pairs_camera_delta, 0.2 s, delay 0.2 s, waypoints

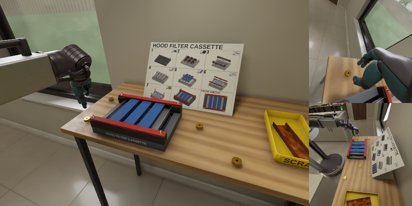R -294 -1 691, 7 86 51, -53 -40 75, 36, tips 15 22 122, 24 73 123, 6 74 123, -8 32 78, -18 32 71. Base. Camera 425, -6 -86 -50

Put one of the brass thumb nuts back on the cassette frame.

position x=-3 y=+38 z=+27 rotation rx=-1.5 ry=-9.9 rz=-5.4 grip=-1 thumb thumb_x=+0 thumb_y=+1 thumb_z=+0 index index_x=+0 index_y=-1 index_z=+0 ring ring_x=+0 ring_y=+0 ring_z=-2 little little_x=+0 little_y=+0 little_z=+1 | base forward=+0 left=+0 turn_left=+0.0
